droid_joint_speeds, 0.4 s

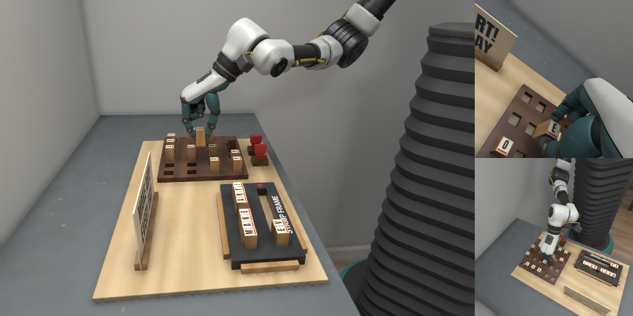R joints 11 29 82 3 -67 45, 475 -501 107, 0 0 -100, 71 -70 0, 7, tips 15 30 124, 16 60 125, 6 45 63, -10 42 56, -22 41 51. Torso joints 448. Base. Camera 968 -13 387, -71 -54 -45, -62 79 3

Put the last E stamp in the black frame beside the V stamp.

[0.19, -0.57, 0.03, -0.57, -0.20, -0.01, 1.00, 0.000, 0.000, 0.000, 0.000, 0.000, 0.000, 0.000, 0.000, 0.000, 0.000, 0.000, 0.000, 0.000, 0.000, 0.000, 0.000, 0.000, 0.000, 0.000]
